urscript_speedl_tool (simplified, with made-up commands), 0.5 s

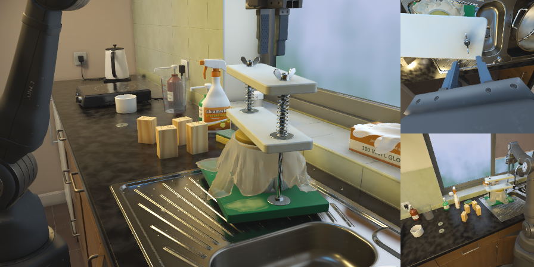R 136 71 758, 0 100 0, 48 0 -88, 40. Camera 437, -1 30 95, 100 2 0

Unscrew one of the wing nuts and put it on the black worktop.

speedl(in_tool([0.050, 0.003, 0.008, 0.00, 0.01, 0.05]), a=5)
rq_move(162)
